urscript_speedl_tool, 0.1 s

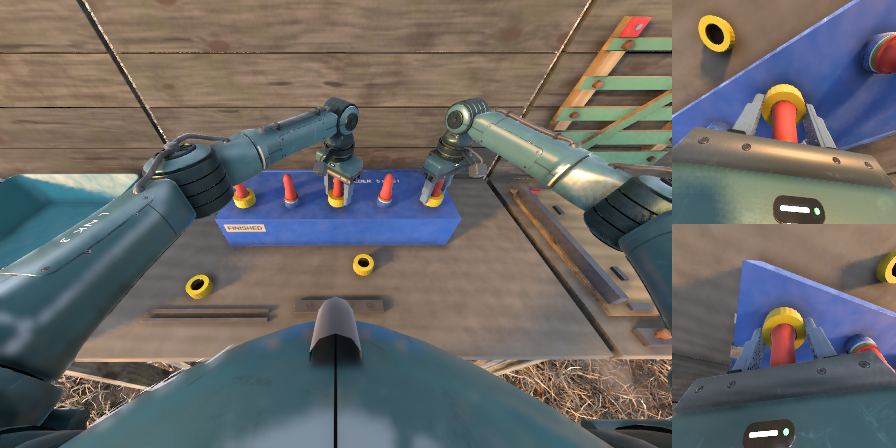R 267 400 473, 0 100 1, -85 1 -53, 54. L 6 400 471, -1 100 0, -75 -1 66, 54. Base. Head 0 48. Camera 555, 0 74 67, 100 0 0

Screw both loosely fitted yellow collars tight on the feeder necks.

speedl(in_tool([0.000, 0.000, 0.000, -0.01, 0.02, 0.67]), a=5) # right
rq_move(141) # right
speedl(in_tool([0.001, -0.001, 0.000, -0.05, -0.05, 0.64]), a=5) # left
rq_move(141) # left
set_base([0.000, 0.000, 0.00])
set_head([0.00, 0.00])
